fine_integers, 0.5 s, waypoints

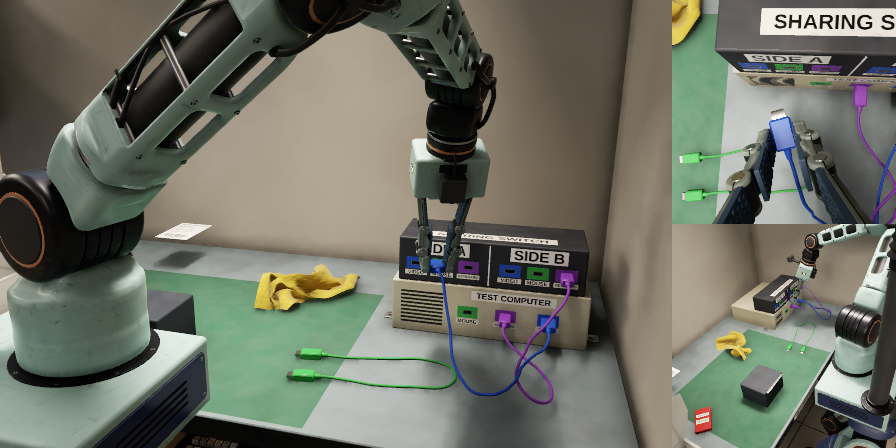R 421 -306 984, 33 11 -94, 32 -95 0, 21. Base. Camera -460 -438 1282, 91 30 -27, 31 -95 -1
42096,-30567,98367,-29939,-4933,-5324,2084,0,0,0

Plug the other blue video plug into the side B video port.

44550,-40647,96554,-30934,-191,-5460,0,17,-6,5
